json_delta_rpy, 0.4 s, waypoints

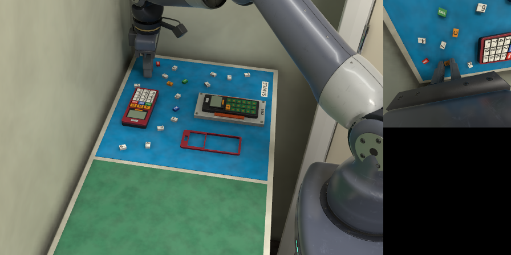R 550 -405 17, 0 -1 -100, -8 100 -1, 16. Base. Camera 318 643 772, 8 -74 -66, -99 -15 5

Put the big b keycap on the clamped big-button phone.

{"arm": {"position": {"x": -0.2, "y": 0.7, "z": 7.4}, "rotation": {"roll": 0.4, "pitch": -0.3, "yaw": -0.5}, "grip": 0.10}}
